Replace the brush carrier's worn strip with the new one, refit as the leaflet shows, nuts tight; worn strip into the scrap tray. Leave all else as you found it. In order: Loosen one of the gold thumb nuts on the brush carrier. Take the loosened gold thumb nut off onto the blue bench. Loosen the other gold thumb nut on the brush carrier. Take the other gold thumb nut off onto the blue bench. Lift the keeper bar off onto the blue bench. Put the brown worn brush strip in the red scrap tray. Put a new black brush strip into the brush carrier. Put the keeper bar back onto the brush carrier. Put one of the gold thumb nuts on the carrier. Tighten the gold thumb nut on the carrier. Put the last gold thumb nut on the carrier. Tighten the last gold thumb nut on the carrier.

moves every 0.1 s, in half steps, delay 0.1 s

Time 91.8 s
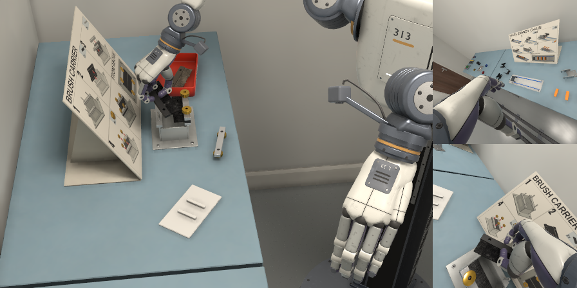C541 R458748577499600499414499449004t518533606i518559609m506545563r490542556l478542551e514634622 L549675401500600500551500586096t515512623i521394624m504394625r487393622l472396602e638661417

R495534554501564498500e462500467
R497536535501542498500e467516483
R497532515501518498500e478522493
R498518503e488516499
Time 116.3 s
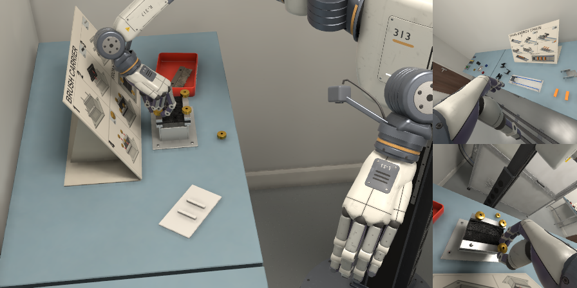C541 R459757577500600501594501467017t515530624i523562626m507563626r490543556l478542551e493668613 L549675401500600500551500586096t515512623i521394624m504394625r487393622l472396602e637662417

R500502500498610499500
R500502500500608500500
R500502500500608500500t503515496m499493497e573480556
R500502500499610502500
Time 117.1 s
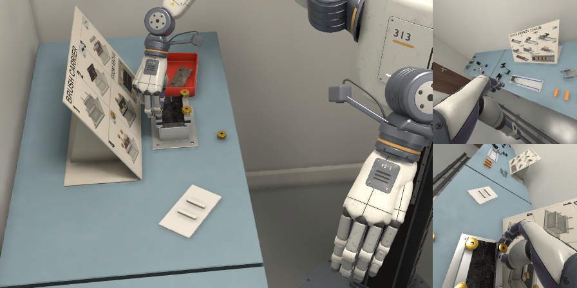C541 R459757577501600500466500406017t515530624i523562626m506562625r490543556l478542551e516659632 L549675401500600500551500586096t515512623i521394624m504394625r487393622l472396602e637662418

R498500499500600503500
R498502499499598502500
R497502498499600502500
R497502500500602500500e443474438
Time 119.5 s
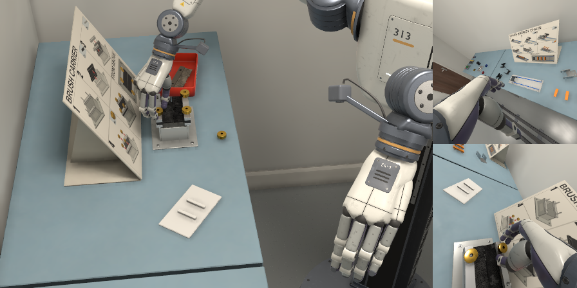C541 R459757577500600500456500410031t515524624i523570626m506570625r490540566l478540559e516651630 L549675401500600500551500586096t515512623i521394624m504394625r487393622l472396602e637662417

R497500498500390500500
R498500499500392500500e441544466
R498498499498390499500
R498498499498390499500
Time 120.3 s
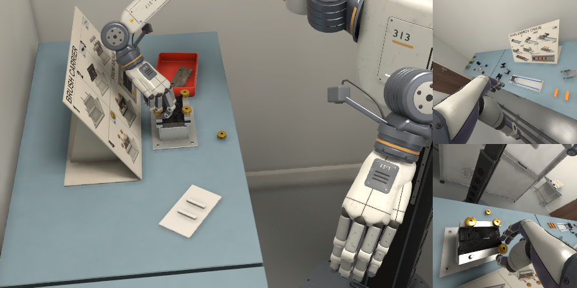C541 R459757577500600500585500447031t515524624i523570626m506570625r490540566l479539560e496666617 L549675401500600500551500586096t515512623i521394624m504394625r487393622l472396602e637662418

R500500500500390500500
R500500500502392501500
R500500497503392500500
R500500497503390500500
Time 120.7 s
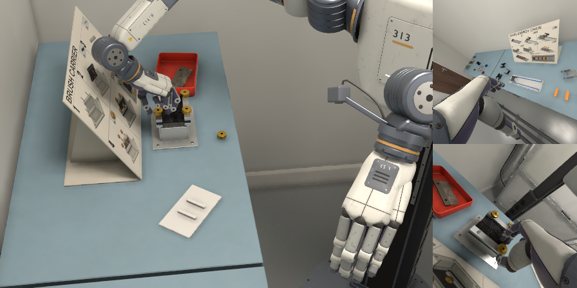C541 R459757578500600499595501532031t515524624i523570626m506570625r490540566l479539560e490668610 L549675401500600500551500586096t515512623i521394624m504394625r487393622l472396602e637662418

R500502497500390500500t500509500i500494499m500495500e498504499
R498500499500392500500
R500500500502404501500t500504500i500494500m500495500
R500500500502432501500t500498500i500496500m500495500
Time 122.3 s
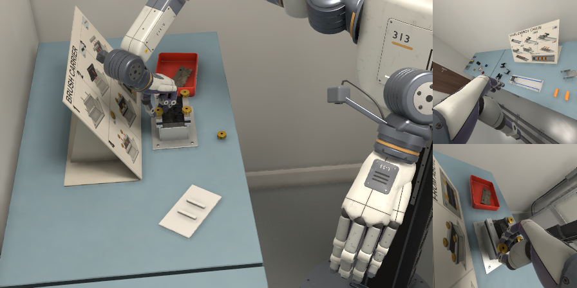C541 R459757577500600500573500568018t514529624i523562625m506562624r491540559l479540554e489668608 L549675401500600500551500586096t515512623i521394624m504394625r487393622l472396602e637662418

R502500501500608500500t502515496i499495498m500495498r499501498
R502500501497608500500i499494498l500501498
R502500501499608502500r499501499
R502498501500608500500l500501499e535492543
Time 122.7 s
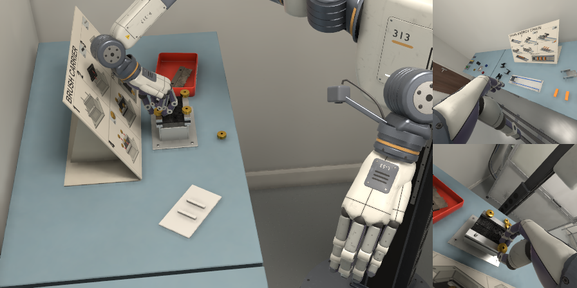C541 R458757577500600500600500497017t514530624i523562625m506563625r490541557l479541552e490668610 L549675401500600500551500586096t515512623i521394624m504394625r487393622l472396602e637662418

R502500501500608500500
R500500500497610500500t503514496r500502499
R502500501499610502500e560482557
R502500501499610502500
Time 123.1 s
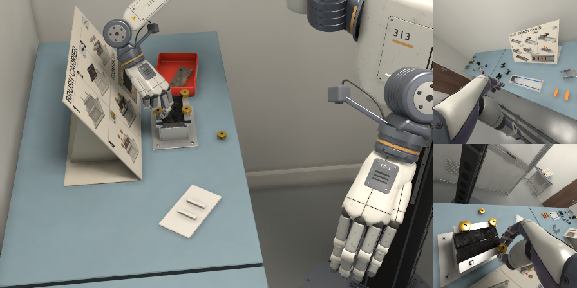C541 R458757577500600501568500427017t514530624i523562625m506563625r490543556l478542551e498666619 L549675401500600500551500586096t515512623i521394624m504394625r487393622l472396602e637662418

R501500498499608502500e570482554
R501500498499608502500
R500500500499608502500
R500500500500608500500t502509498i499496499m500497499
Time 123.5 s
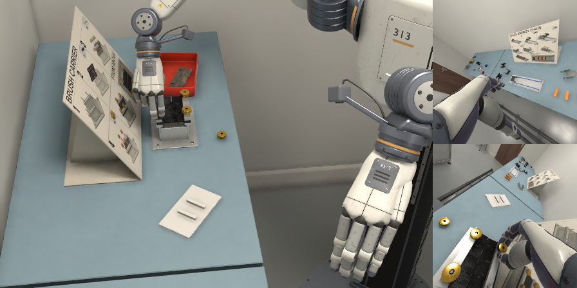C541 R459758577500600500497500400017t515530624i524562625m506563624r490543556l478542551e512661630 L549675401500600500551500586096t515512623i521394624m504394625r487393622l472396602e637662417

R500500500500610500500t503511497i499495498m500496499
R500500497500608503500t503512496i499494498m500495498
R500498497500606503500t503514496i499493498m499494498
R498498496499604502500t502514496
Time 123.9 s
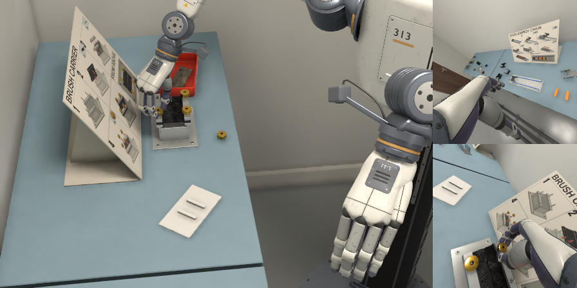C541 R459757577500600500427500432017t515530624i524563625m506563625r490543556l478542551e515647628 L549675401500600500551500586096t515512623i521394624m504394625r487393622l472396602e637662417

R497500498500604500500
R498500499502606501500e446486445
R498500499502608501500
R498500499502608501500
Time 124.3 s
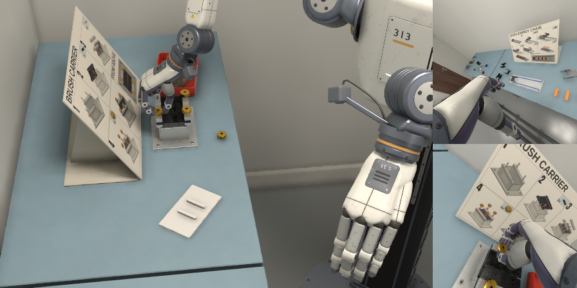C541 R459757577500600499400500502017t515530624i524562625m505562625r490543556l478542551e504638616 L549675401500600500551500586096t515512623i521394624m504394625r487393622l472396602e637662418

R498500499501608498500
R500502500501600498500t501509498i499496499m500497499
R500500500501572498500t500502500i500499500m500499500
R500500500501536498500t500498500i500502500m500502500
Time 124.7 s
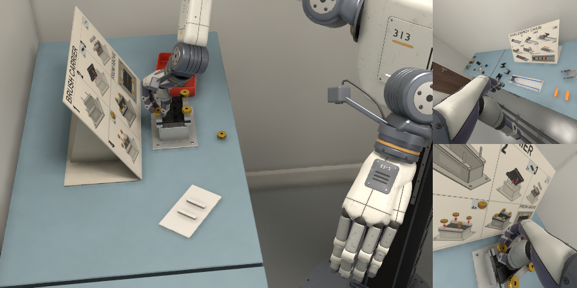C541 R459758577500600500427500568017t515530624i524563625m505562625r490543556l478542551e496647612 L549675401500600500551500586096t515512623i521394624m504394625r487393622l472396602e637662418

R500500500500498500500t500496500i500504500m500504500
R500500500500462500500t500495500i500506500m500506500r500499501l500499501
R498500499500426500500t500495500i500505500m500506500r500500503
R498500499500402500500t500497500m501504500r500499505l501498505
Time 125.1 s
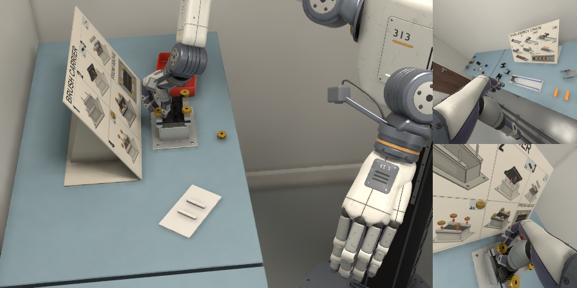C541 R459758577500600500425500567025t515526624i524566625m505566625r490543556l478541551e496647612 L549675401500600500551500586096t515512623i521394624m504394625r487393622l472396602e637662418

R498498499499392502500t500499500r500497505l501499504
R501498498499390502500r500498506
R501498498500390500500r500500503l501499503
R503500500498392499500r500501503
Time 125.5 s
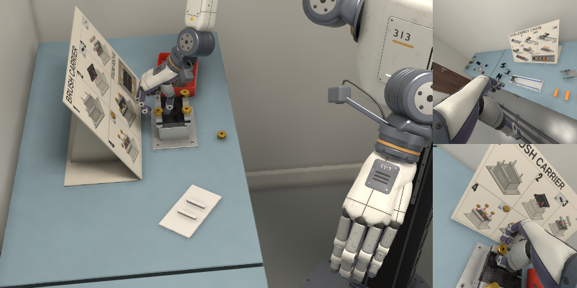C541 R458757577500600500401500490031t515523624i524569625m506570625r490540563l479540556e502638615 L549675401500600500551500586096t515512623i521394624m504394625r487393622l472396602e637662418

R500500503498396499500r500500502l500499503
R504502505500400500500
R502502504500398500500r500499501e553584564
R502500501500394500500
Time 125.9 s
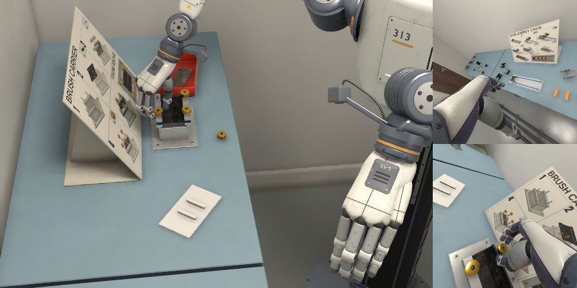C541 R458757577500600500427500431031t515523625i524569625m506570625r490541565l479539559e514645627 L549675401500600500551500586096t515512623i521394624m504394625r487393622l472396602e637662418

R498498499498390499500
R497500498500390500500e469564492
R497500498500390500500
R498500499500390500500
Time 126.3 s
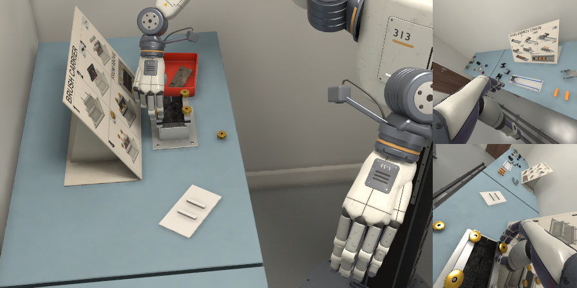C541 R459758577499600500505500400031t515523625i524569625m506570625r490540566l478538559e514660631 L549675401500600500551500586096t515512623i521394624m504394625r487393622l472396602e637662418

R498498499500390497500e431526449
R498498496501390498500
R498500496501390498500
R500502497501390498500
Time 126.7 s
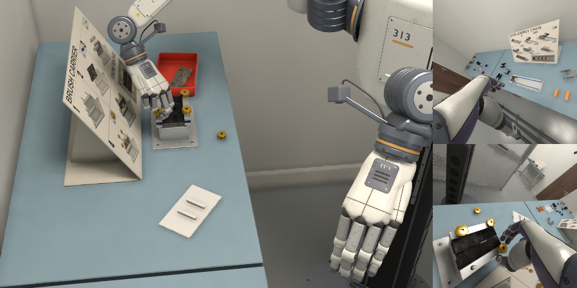C541 R459757577499600500574500433031t515523625i524569625m506570625r490540566l478538559e501666621 L549675401500600500551500586096t515512623i521394624m504394625r487393622l472396602e637662418

R500500497500390500500
R500500497500390500500
R501500498501390498500e473512470
R500500497503390500500
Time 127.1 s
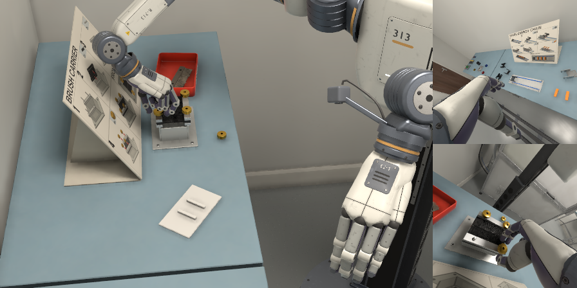C541 R459758577500600499600500505031t515523625i524569625m506570625r490540566l478538559e491668611 L549675401500600500551500586096t515512623i521394624m504394625r487393622l472396602e637662418

R497500498502390501500
R500500497500390500500t500506500i500496500m500495501
R501500498500390500500m500491501
R501500498502394501500i500496500m500496500
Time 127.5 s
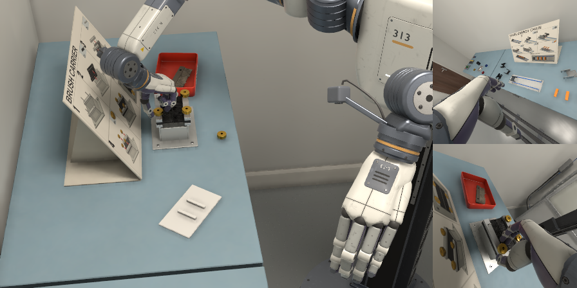C541 R459757577500600500574500568029t515524625i524569625m506569625r490540566l478538559e489669608 L549675401500600500551500586096t515512623i521394624m504394625r487393622l472396602e637662418

R500500497502420501500t500500499i500496500m500495499e508498513
R501500498500448500500i500496500
R500500500500474500500i500496500m500497500
Rt500505499i500500499m500499499
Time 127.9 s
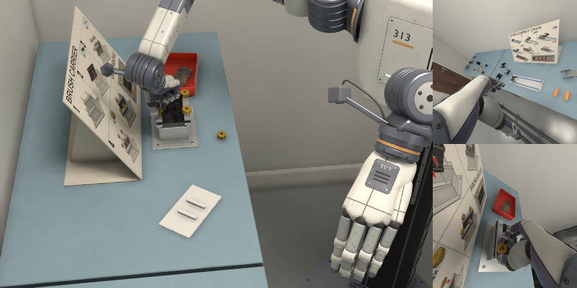C541 R459757577500600500521500598021t515527624i524563625m506562625r490540566l478538559e491668611 L549675401500600500551500586096t515512623i521394624m504394625r487393622l472396602e637662418

Rt500509499i499499499m500499499r500500497l501501498
Rt500511498i499499499m500498499
R500500500500504500500t500511497i499496499m500496498r500500497l501501497
R500500500500516500500t500509498r500500497
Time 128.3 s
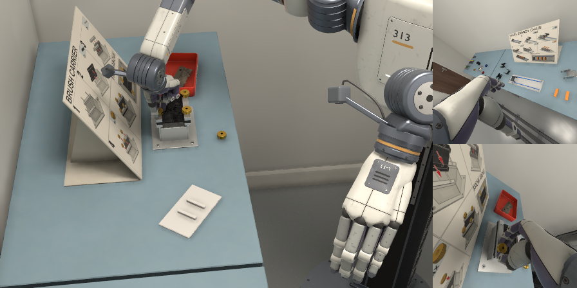C541 R459757577500600500520500598019t515529624i523563625m506563625r490540563l479539557e491668611 L549675401500600500551500586096t515512623i521394624m504394625r487393622l472396602e637662418

R499500502500534500500t500509498m500495498l500500498
R499500502500564500500r500500497l500500498
R500500500500592500500r500500497l500500498
R500500500500606500500t503511497m499495498l500501498
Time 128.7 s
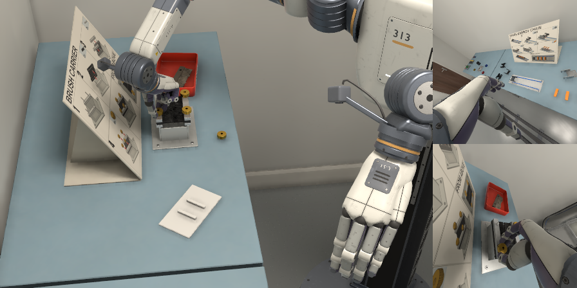C541 R458757577500600500551500586018t513529624i523562625m507562625r490540560l479540554e490668609 L549675401500600500551500586096t515512623i521394624m504394625r487393622l472396602e637662418

R500500500498610499500t503512497i499496499m499494498r500501497l500501498
R500500500498610499500t503514496i499495498m499493497l500501498e506502509
R502500501500608500500t503514496i499494498 Le503494500
R502500501500606500500r499501499l500501499e520496530
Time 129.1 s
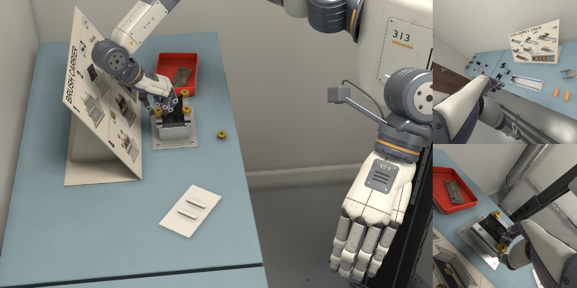C541 R458758577500600500597500524017t514530624i523562625m506562625r490541557l478541552e489669608 L549676401500600500551500586096t515512623i521394624m504394625r487393622l472396602e637662418

R500500500500608500500
R502500501499608502500
R502500501499610502500r500502499e551488555
R502500501499608502500t502512497i499495499m500494498
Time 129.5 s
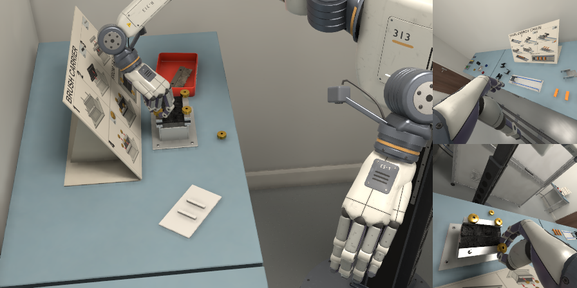C541 R458758577500600501590500457017t515530624i523563625m506562624r490542557l478542551e494667615 L549675401500600500551500586096t515512623i521394624m504394625r487393622l472396602e638662418

R502500501497608500500t502514496i499494499m500493498e566486559
R502500501499608502500
R501500498499610502500e572474551
R501500498500610500500
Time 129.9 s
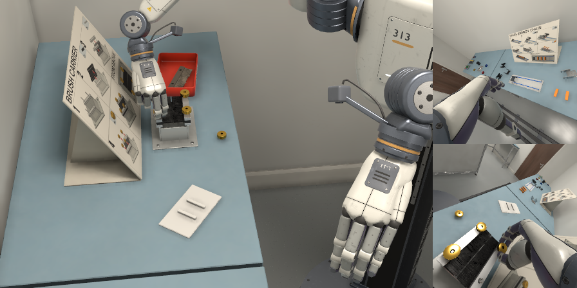C541 R458758577500600501524501403017t515530624i524563625m506562625r490543556l478542551e507664626 L549675401500600500551500586096t515512623i521394624m504394625r487393622l472396602e638662418

R501500498499608502500
R501500498499606502500
R501500498500608503500
R500500497500608500500
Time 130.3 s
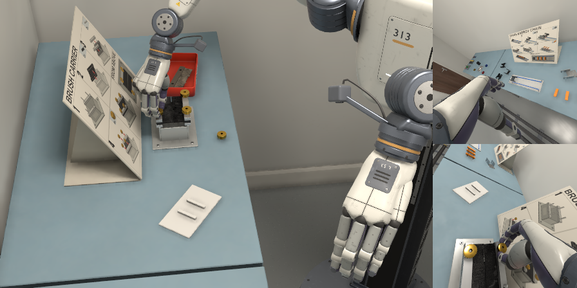C541 R458758577501600500448500414017t515530624i524563625m506562625r490543556l478542551e517654631 L549675401500600500551500586096t515512623i521394624m504394625r487393622l472396602e638662418

R498500496500604500500
R498500496499606502500
R500500497502608501500
R498502499502606501500
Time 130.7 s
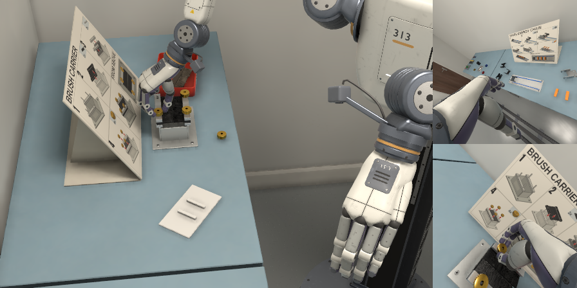C541 R458757577500600499403500475017t514529624i523562625m506561625r490543556l478542551e507639620 L549675401500600500551500586096t515512623i521394624m504394625r487393622l472396602e638661418

R498502499503608500500
R498502499501610498500
R498502499501606498500t502512497i499496499m500495498e466558489
R501502498501582498500t501505499i500498499m500498499
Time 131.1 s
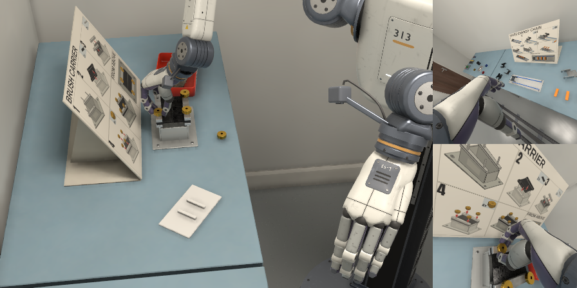C541 R458758577500600499414500551017t515529624i523562625m506561625r490543556l478542551e498643613 L549675401500600500551500586096t515512623i521394624m504394625r487393622l472396602e638661418

R500500497501552498500t500499500i500501500m500501500
R500500497500514500500t500497500i500503500m500503500
R500500497500480500500t500495500i500505500m500505500
R500500500500438500500t500494500i500507500m500508500r500500503l500500502
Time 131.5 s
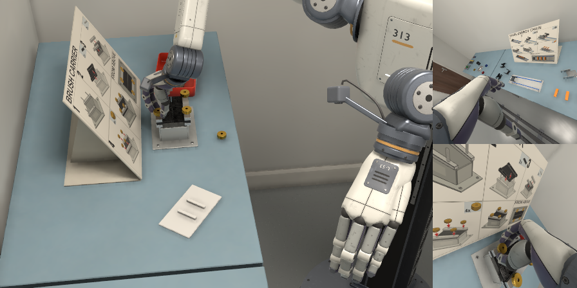C541 R459758577500600500432500573022t515527624i524564625m506564625r490543556l478542551e495650612 L549675401500600500551500586096t515512623i521394624m504394625r487393622l472396602e638661418

R498500499500408500500t500497500i500505500m500506500r500498506l500499503
R498500499499394502500r500499504l501497504
R498498499499388502500r500498505l501498505
R500498500500388500500r500499504l500500503
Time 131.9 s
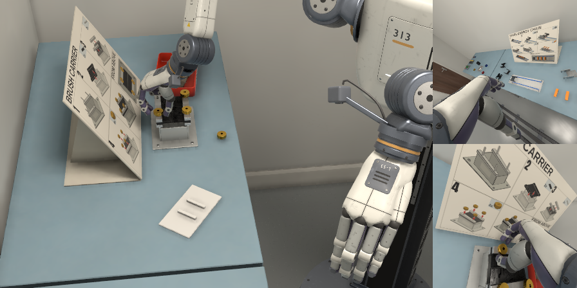C541 R458758577500600500404500527032t514523624i524570625m506570625r490542561l478540554e500642614 L549675401500600500551500586096t515512623i521394624m504394625r487393622l472396602e638662418

R503498500500388500500r500498503l500500503
R503500500498388499500r500499503
R503500502498390499500r500500502l501499502
R502502507500390500500
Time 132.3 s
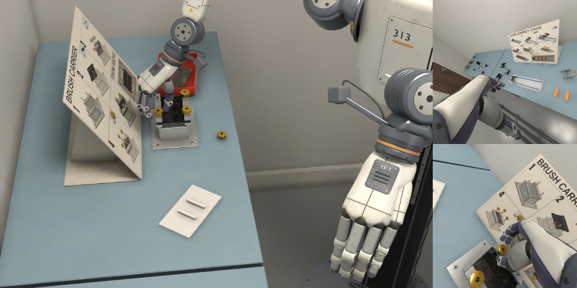C541 R458757576500600500413500450032t515523624i524570625m506570625r490540565l478539558e509641622 L549675401500600500551500586096t515512623i521394624m504394625r487393622l472396602e638662417

R501502506500390500500e531594545
R500502500500390500500
R498500496500390500500
R498500496500390500500e447552474
